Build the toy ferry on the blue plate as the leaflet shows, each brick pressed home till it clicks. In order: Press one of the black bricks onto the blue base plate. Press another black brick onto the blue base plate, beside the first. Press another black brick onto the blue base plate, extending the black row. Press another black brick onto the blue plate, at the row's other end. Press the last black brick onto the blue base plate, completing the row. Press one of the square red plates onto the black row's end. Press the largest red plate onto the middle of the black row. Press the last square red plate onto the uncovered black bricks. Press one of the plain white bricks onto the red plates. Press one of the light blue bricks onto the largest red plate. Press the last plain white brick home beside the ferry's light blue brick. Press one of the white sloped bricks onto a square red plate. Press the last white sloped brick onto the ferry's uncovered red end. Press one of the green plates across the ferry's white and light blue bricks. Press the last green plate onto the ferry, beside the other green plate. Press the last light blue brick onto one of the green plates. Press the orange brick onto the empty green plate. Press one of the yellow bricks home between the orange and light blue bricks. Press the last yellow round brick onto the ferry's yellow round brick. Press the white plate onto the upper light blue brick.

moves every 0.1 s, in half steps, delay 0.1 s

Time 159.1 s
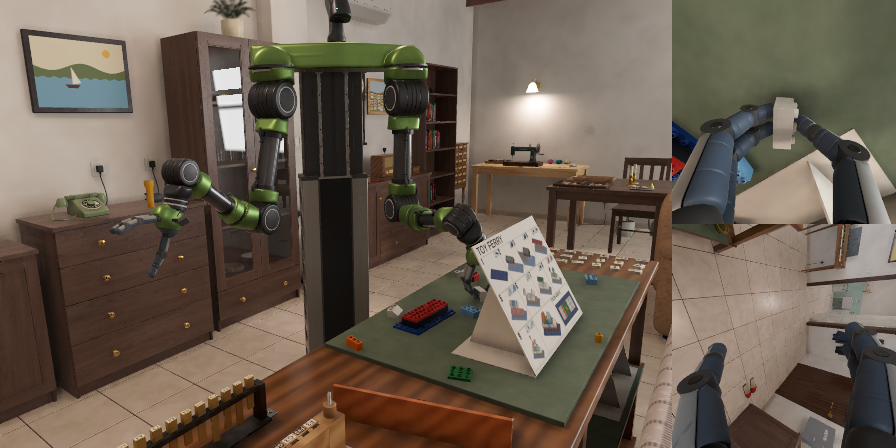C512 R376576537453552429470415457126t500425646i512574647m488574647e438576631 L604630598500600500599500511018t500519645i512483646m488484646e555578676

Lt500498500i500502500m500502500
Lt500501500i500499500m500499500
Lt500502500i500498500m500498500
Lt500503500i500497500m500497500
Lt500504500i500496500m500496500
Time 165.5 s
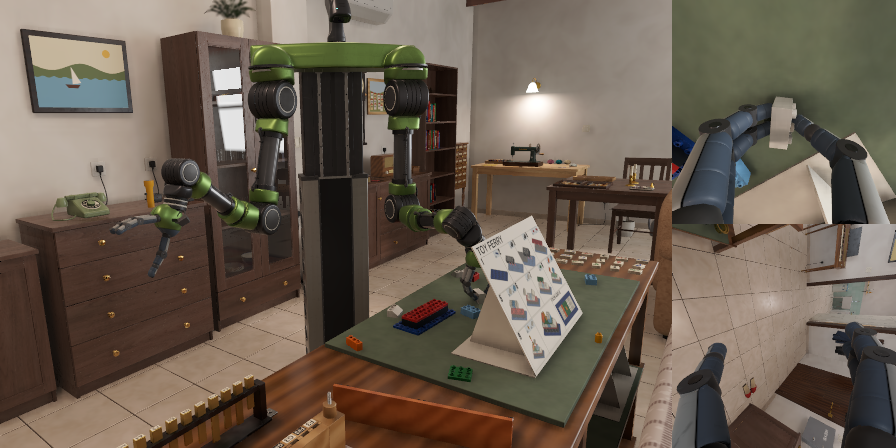C512 R376576537453552429470415457126t500425646i512574647m488574647e437576631 L604631598500600500599500514018t500517645i512482646m488482647e555578676

L501464502
L501464502500504500500
L501482502500506500500
L501508502
L501526502
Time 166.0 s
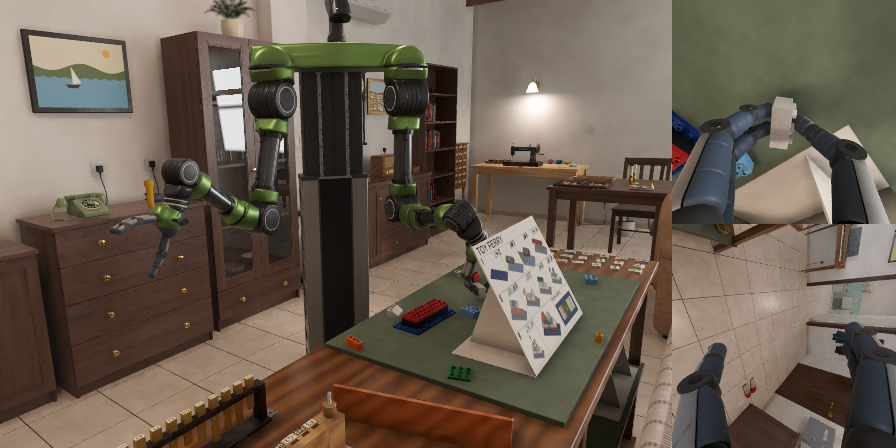C512 R376576537453552429470415457126t500425646i512574647m488574647e438576631 L604626598500600500599500512018t500517645i512482647m488482647e555578676

L499528503
L501520502
L501510502
L501506502t500493498i500505498m500506498
Lt500498499i500502499m500502499
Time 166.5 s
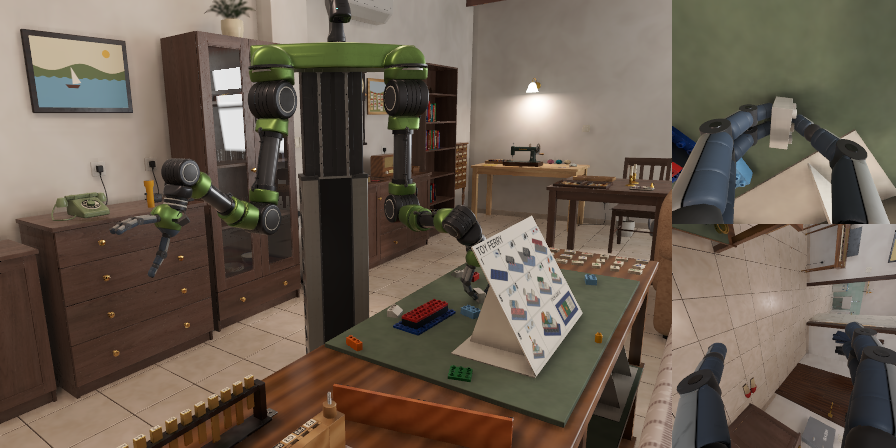C512 R376576537453552429470415457126t500425646i512574647m488574647e437576631 L605631598500600500599500511018t500517645i512482647m488482647e555578676

Lt500501500i500499500m500499500
Lt500502500i500498500m500498500
Lt500503500i500497500m500496500
Lt500504500i500495500m500495500
Lt500508500i500493500m500493500
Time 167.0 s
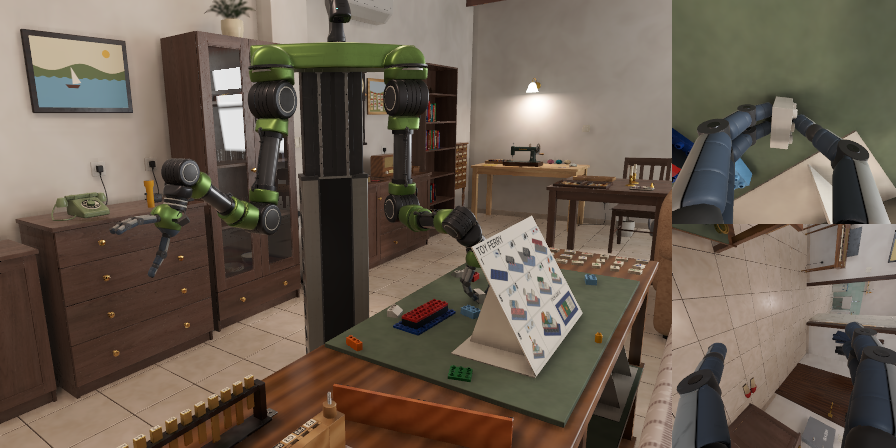C512 R376576537453552429470415457126t500425646i512574647m488574647e437576631 L604631598500600500599500511023t500520645i512480647m488479647e555578676

Lm500495500
Lt500505500
hold
hold
hold
L499490503
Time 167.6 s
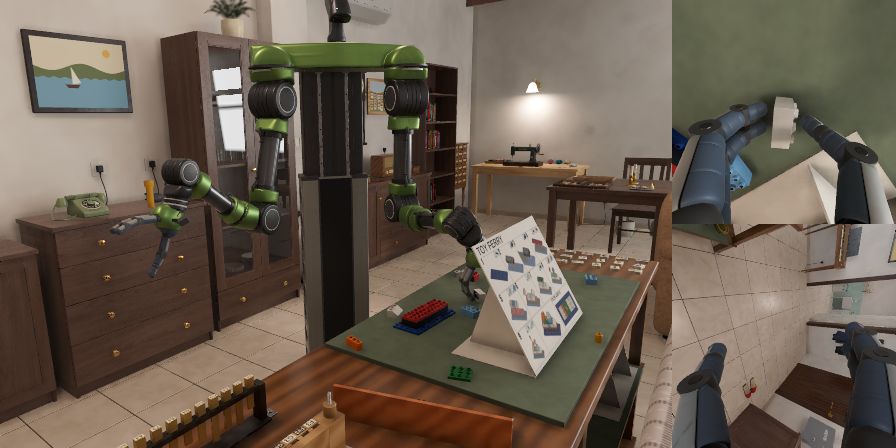C512 R376576537453552429470415457126t500425646i512574647m488574647e437576631 L604631598500600500599500511037t500527645i512473647m488473647e555578676

L499478503
L498462501
L500450500
L500444500
L501444502
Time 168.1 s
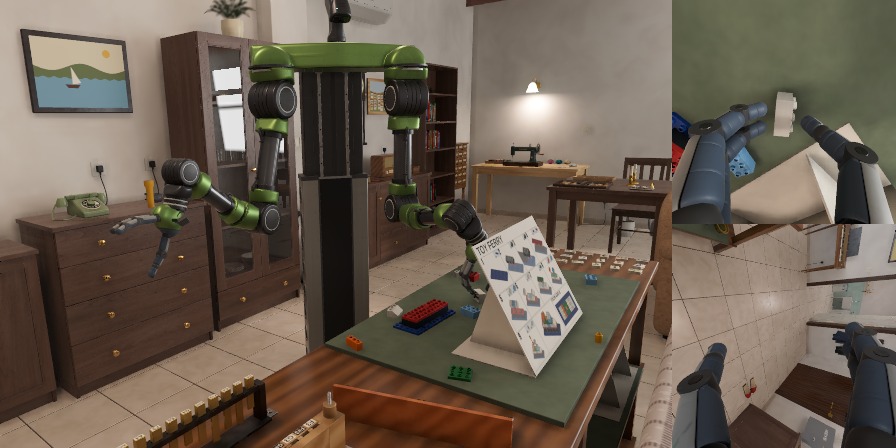C512 R376576537453552429470415457126t500425646i512574647m488574647e438576631 L604624598500600500599500511037t500527645i512473647m488473647e556578676

L501454502
L501466502500498500500
L501484502500494500500
L501496502500492500500
L499504503
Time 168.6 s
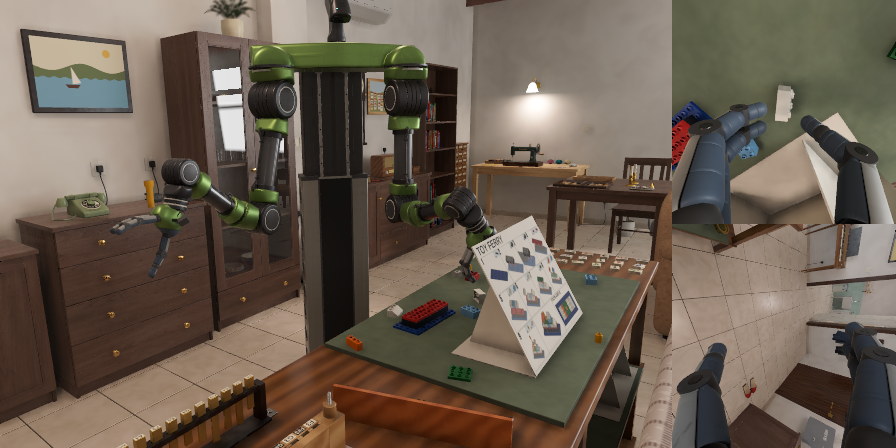C512 R376576537453552429470415457126t500425646i512574647m488574647e438576631 L604617598501600500599499514037t500527645i512473647m488473647e556578674

hold
hold
L501500502
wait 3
L501500502496490501500
L501500502488478501500
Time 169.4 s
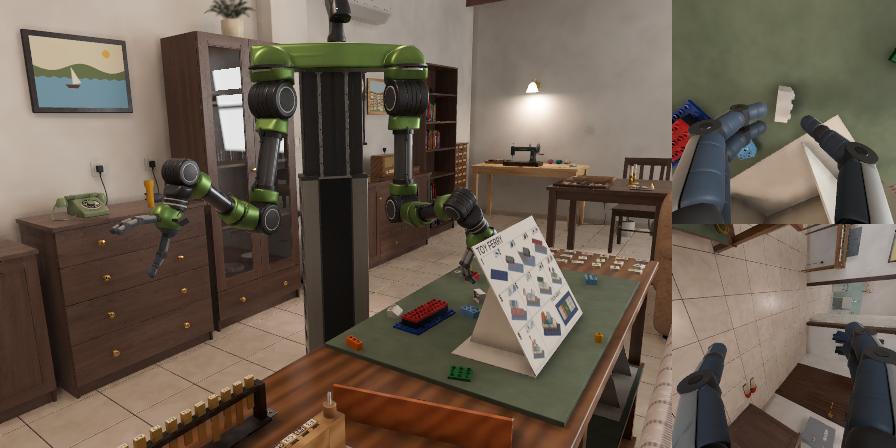C512 R376576537453552429470415457126t500425646i512574647m488574647e438576631 L604618598500600500599500516037t500527645i512473647m488473647e556578674

L503502501479462502500
L503504501472448502500
L502504499466434503500
L502504499465426505500
L503504498463422506500
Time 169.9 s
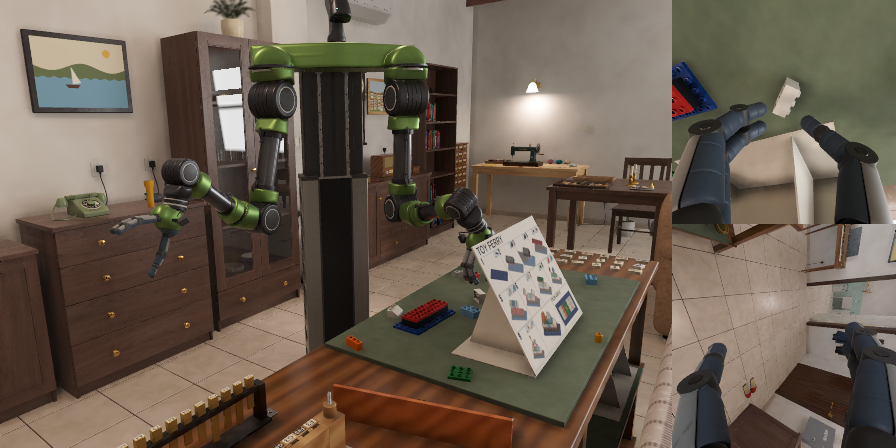C512 R376576537453552429470415457126t500425646i512574647m488574647e438576631 L605619597503598480585508552037t500527645i512473647m488473647e555578677

L504504499461420507500
L504504499462420508500
L504502499462420508500
L506502501463420510500
L504502502465420512500
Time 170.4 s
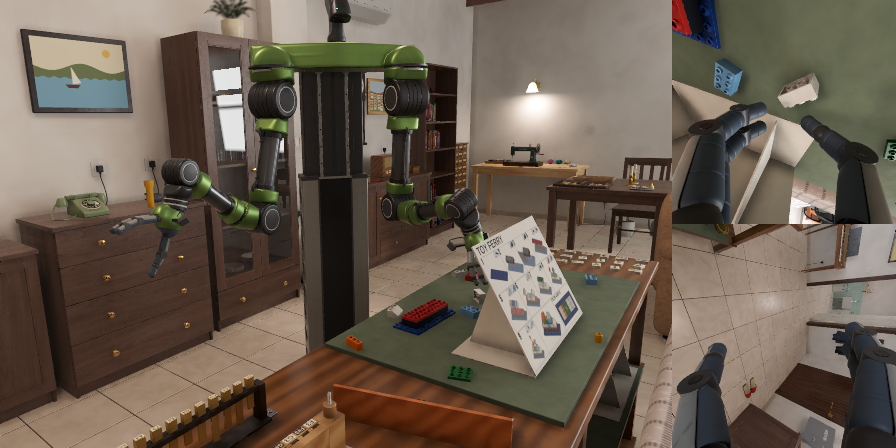C512 R376576537453552429470415457126t500425646i512574647m488574647e437576631 L606619596516590459542532585037t500527645i512473647m488473647e553578680

L504500502466418513500
L503498501467418515500
L504498502468418517500
L504498502468418517500
L502498503469418518500
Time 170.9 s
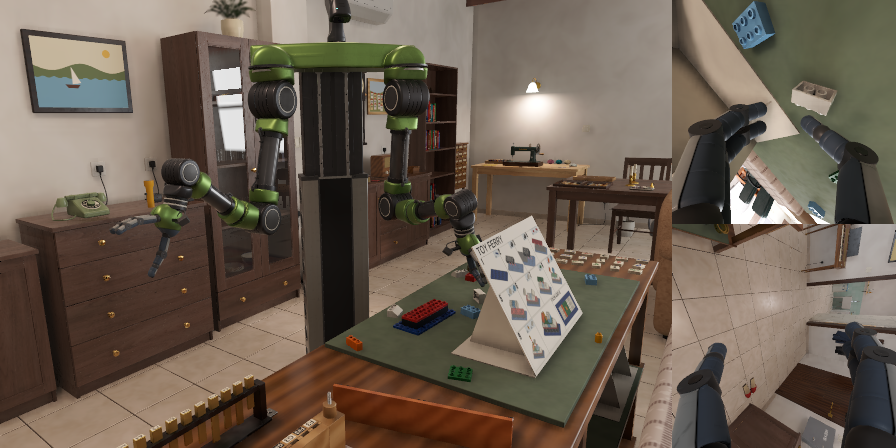C512 R376576537453552429470415457126t500425646i512574647m488574647e438576631 L607619595535581453484555582037t500527645i512473647m488473647e551577683

L502498503470418520500
L502496503471418522500
L502496503471418522500
L502496503474418522500
L501498504475418524500t500505500i500496500m500496500
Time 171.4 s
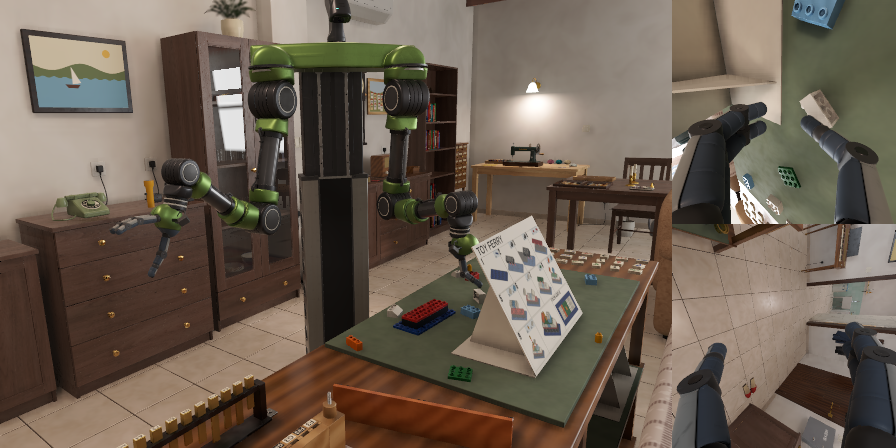C512 R376576537453552429470415457126t500425646i512574647m488574647e438576631 L607618596549578462435562543037t500527645i512473647m488473647e550577684

L501498504475420524500t500510500i500490500m500490500
L501498504476418526500i500491500
L501498504477418527500
L499496503477418527500
L498496504478418529500
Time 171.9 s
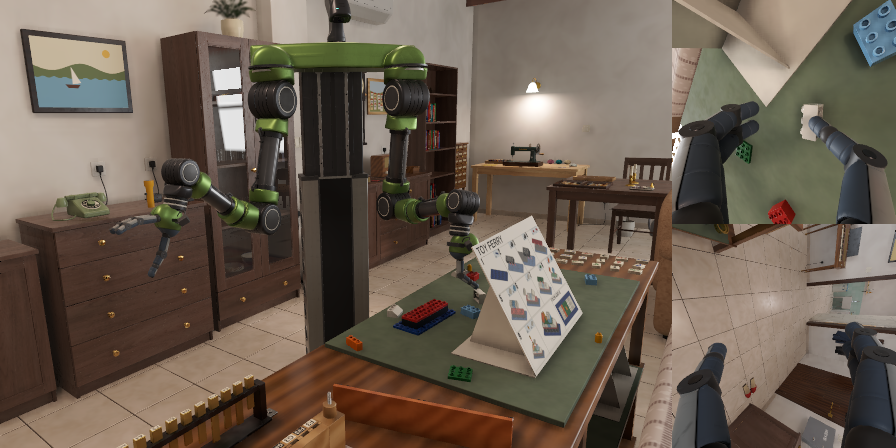C512 R376576537453552429470415457126t500425646i512574647m488574647e437576631 L608618597552583480415550486056t500537645i512464647m488464647e550577683

L498496504478420529500
L498498504480418531500
L498498504482418531500
L497498502482418531500
L498498504483420533500
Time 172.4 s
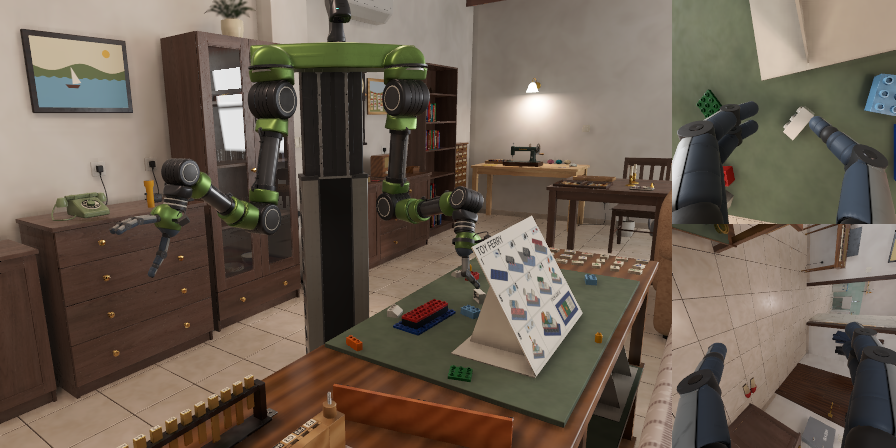C512 R376576537453552429470415457126t500425646i512574647m488574647e437576631 L607618597540592496432527432056t500537645i512464647m488464647e549577682

L498500504483420533500
L498502504485420534500
L495506503486420533500
L495506503487422535500
L496508501488428532500
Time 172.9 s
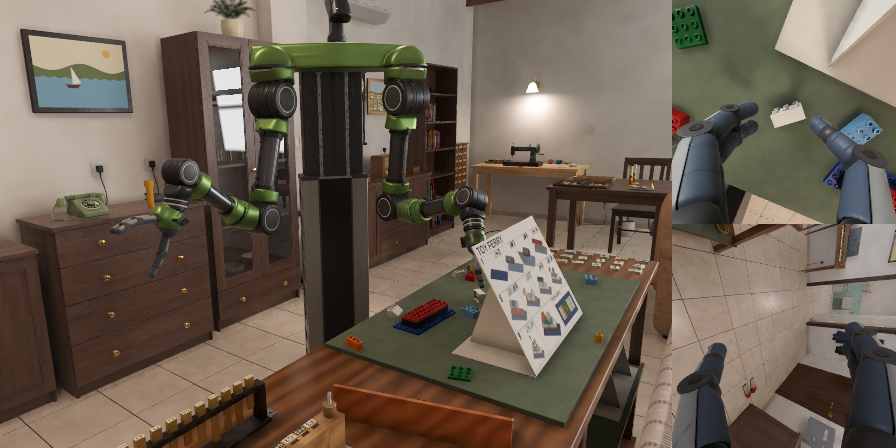C512 R376576537453552429470415457126t500425646i512574647m488574647e437576631 L605619598518598502474507404056t500537645i512464647m488464647e549577681

L497510502490438528500
L498514501495454521500
L498516501496472512500
L498512501
L499506503498496501500
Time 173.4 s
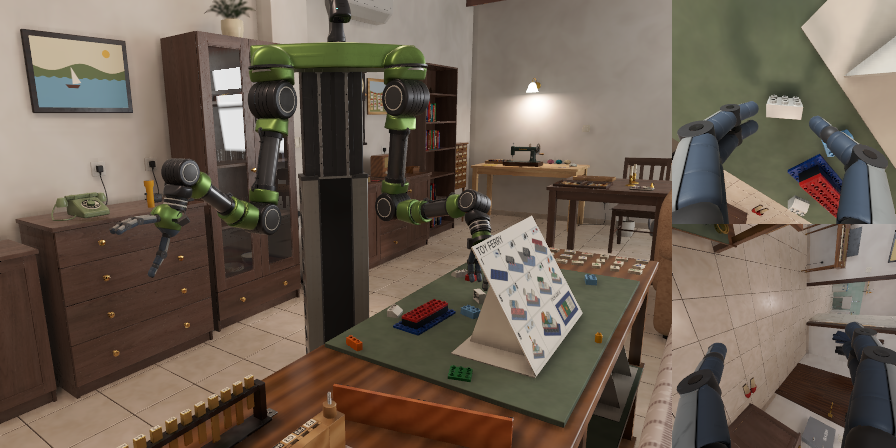C512 R376576537453552429470415457126t500425646i512574647m488574647e437576631 L604622597500600500511500401056t500537645i512464647m488464647e548577681

L499502503
hold
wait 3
L501504502
L503510501
L503522501
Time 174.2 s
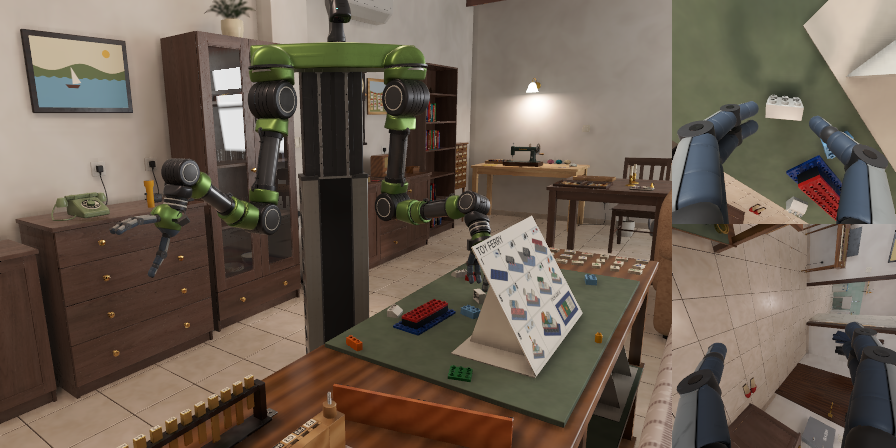C512 R376576537453552429470415457126t500425646i512574647m488574647e437576631 L604623597500600500511500401056t500537645i512464647m488464647e548577681

L501530502
L501538502
L501540502
L501532502
L499520503
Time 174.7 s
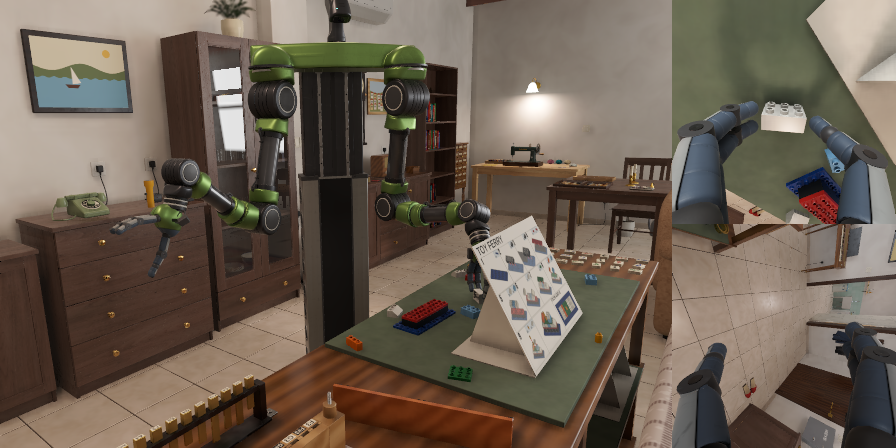C512 R376576537453552429470415457126t500425646i512574647m488574647e437576631 L605630597500600500511500401056t500537645i512464647m488464647e548577682

hold
hold
L500500500
Lt500496500i500504500m500504500
L501500502t500495500i500505500m500505500
Li500505500m500505500
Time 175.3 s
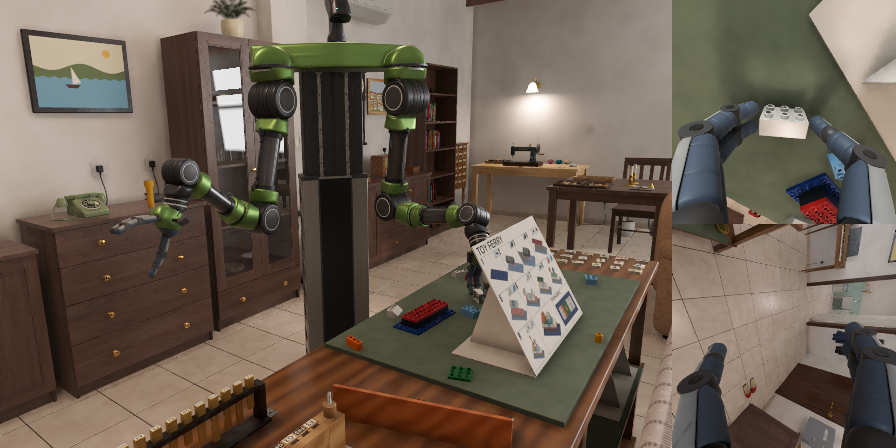C512 R376576537453552429470415457126t500425646i512574647m488574647e437576631 L604631597500600500511500401053t500536645i512465647m488465647e548577682

Lt500495500i500505500m500505500
Lt500495500i500505500m500505500
Lt500495500i500505500m500505500
Lt500499500i500501500m500501500
Lt500495499i500503499m500504499
Lt500492497i500506498m500507498
Lt500489497i500508498m500508498
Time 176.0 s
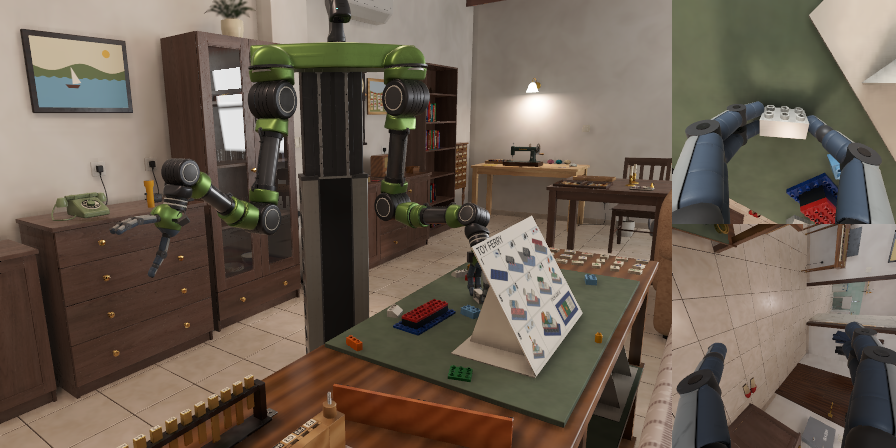C512 R376576537453552429470415457126t500425646i512574647m488574647e437576631 L604631597500600500511500401044t500531646i512470647m488470647e548577682

hold
Lm500510498
Li500503500m500511498
hold
hold
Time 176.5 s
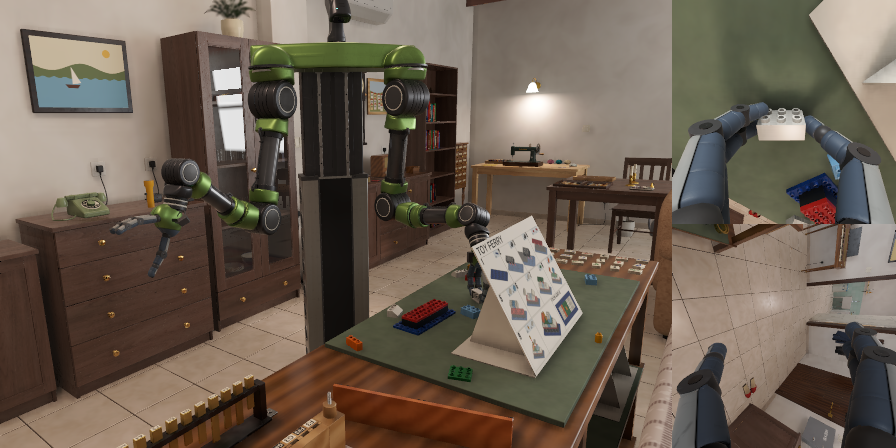C512 R376576537453552429470415457126t500425646i512574647m488574647e437576631 L604631597500600500511500401039t500528644i512475646m488469647e548577682

L501480502
L501462502500502500500
L503450501503516491500
L503454501507532481500
L503464501512552471500
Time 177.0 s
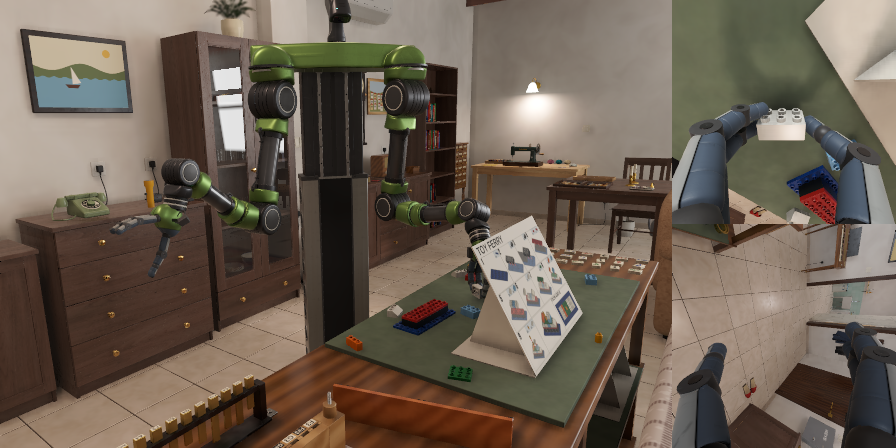C512 R376576537453552429470415457126t500425646i512574647m488574647e437576631 L605626597501600500509500400039t500528644i512475646m488469647e548577682

L504476502515566466500
L504484502518574462500
L504490502519576461500
L504492502522578461500
L504494502523578463500
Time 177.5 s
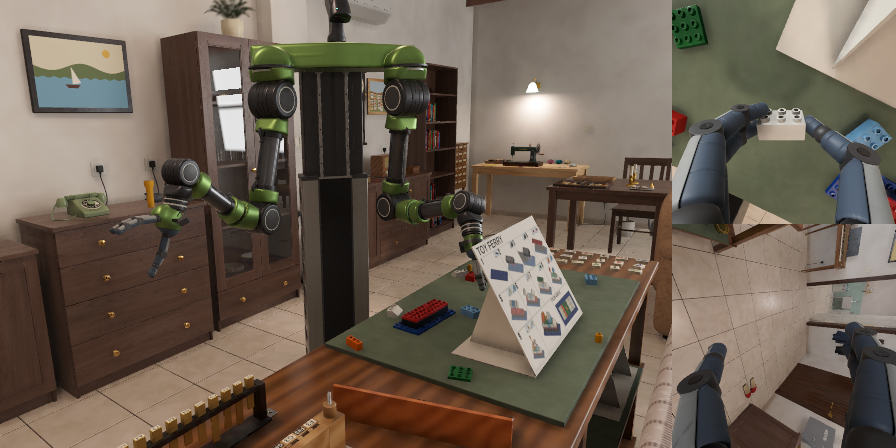C512 R376576537453552429470415457126t500425646i512574647m488574647e437576631 L606621597531595504460517410039t500528644i512475646m488469647e549577683

L504494502526578463500
L502496503527578465500
L502496503528576467500
L502498503531576467500
L502498503532576469500
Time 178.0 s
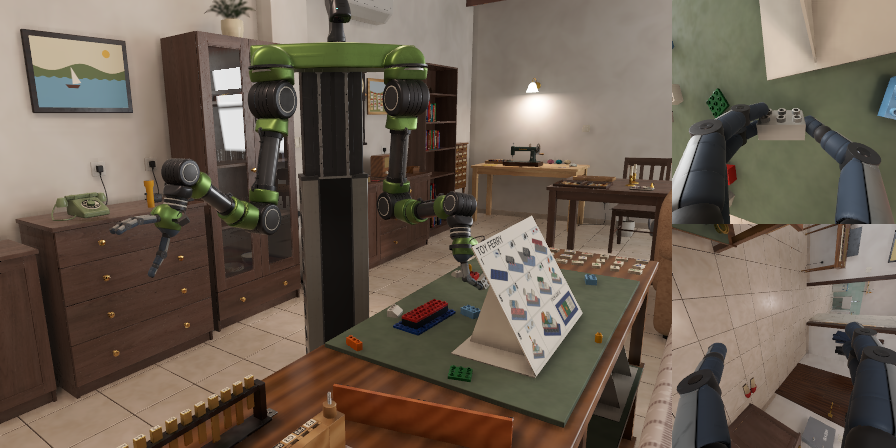C512 R376576537453552429470415457126t500425646i512574647m488574647e437576631 L607620597554584497429544445039t500528644i512475646m488469647e550577685

L501500504535576469500
L502500506537576468500
L502500506538576470500
L501500504540576470500
L501500504542574472500
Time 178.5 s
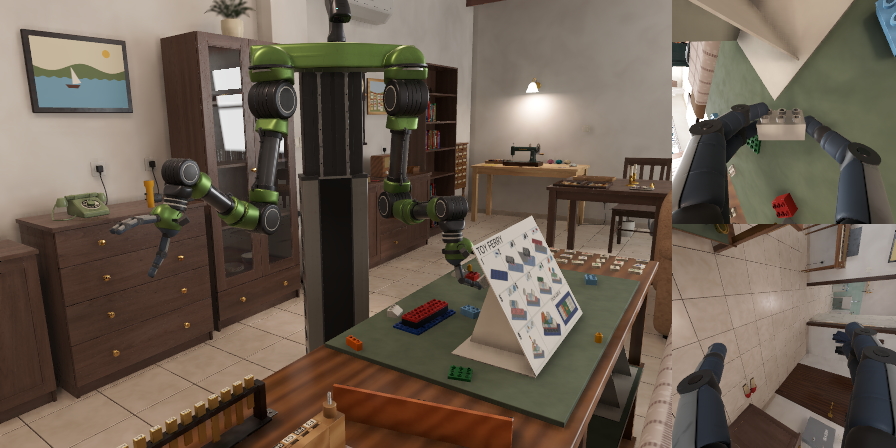C512 R376576537453552429470415457126t500425646i512574647m488574647e438576631 L608619598568571480429570509039t500528644i512475646m488469647e551576687

L501500504544572473500
L499500506545572474500
L499500506548570475500
L496500505549570477500
L496500505552568477500
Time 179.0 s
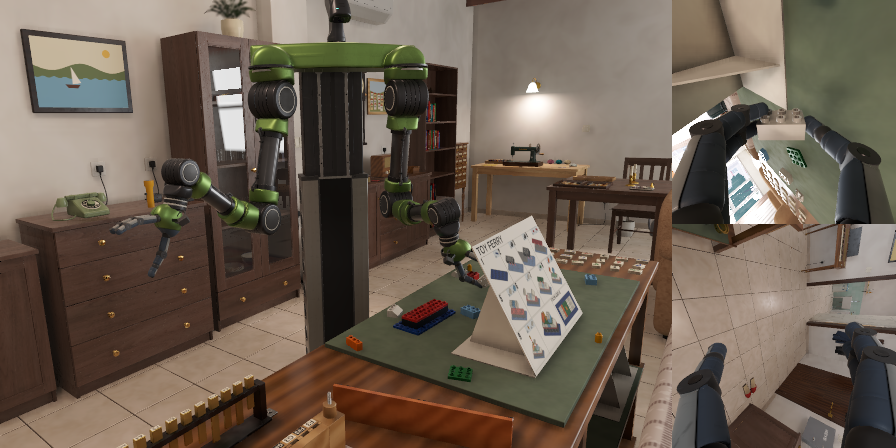C512 R376576537453552429470415457126t500425646i512574647m488574647e438576631 L608619598567566466464569563039t500528644i512475646m488469647e552576688

L496500505555568478500
L497498507555568478500
L497498507556566479500
L496498508559564480500
L494498506562562480500
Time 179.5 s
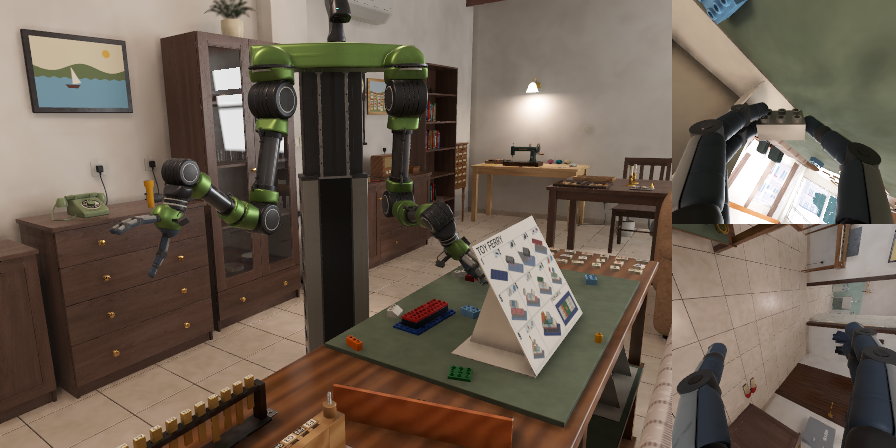C512 R376576537453552429470415457126t500425646i512574647m488574647e438576631 L607619599559571462513538591039t500528644i512475646m488469647e554576689

L493498507563562482500
L493496507563560482500
L493496507564560484500
L491496508567558484500
L491496508569556485500
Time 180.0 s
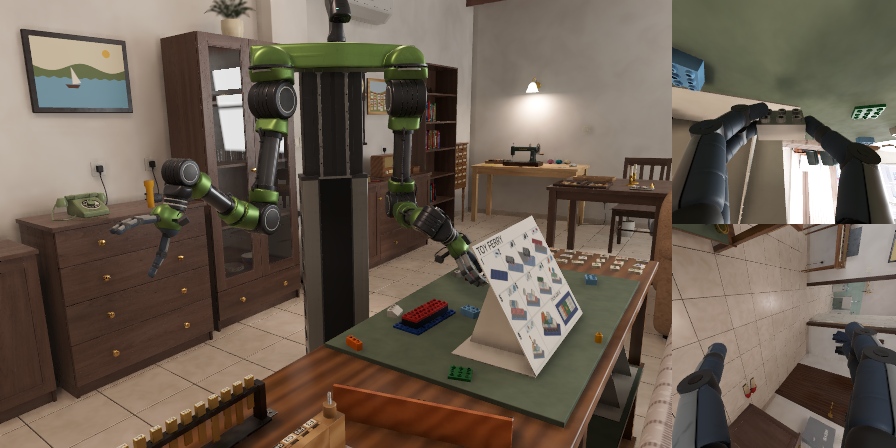C512 R376576537453552429470415457126t500425646i512574647m488574647e438576631 L605619600554579471557491582039t500528644i512475646m488469647e556577687

L491496508570554486500m500512497
L491496508570552486500
L489496509572550488500
L488496511573550487500
L488496511574548489500
